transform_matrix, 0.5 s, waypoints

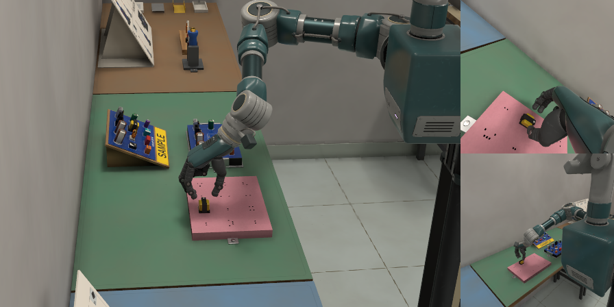R 527 30 69, 0 -1 -100, 100 6 0, 33, tips 15 23 124, 23 71 125, 6 71 125, -10 40 66, -21 39 60. Base. Camera 576 1558 954, -6 -89 -46, -100 6 3
matrix: -0.059 0.998 -0.001 0.527 0.998 0.059 -0.007 0.030 -0.007 -0.002 -1.000 0.069; gripper: 0.033; thumb: 0.015 0.023 0.124; index: 0.023 0.071 0.125; middle: 0.006 0.071 0.125; ring: -0.010 0.040 0.066; little: -0.021 0.039 0.060
base: 0.000 0.000 0.000

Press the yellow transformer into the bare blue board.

matrix: -0.056 0.998 -0.001 0.527 0.998 0.056 0.002 0.032 0.002 -0.001 -1.000 0.061; thumb: 0.015 0.022 0.124; index: 0.023 0.070 0.125; middle: 0.006 0.070 0.125; ring: -0.010 0.040 0.065; little: -0.021 0.039 0.059
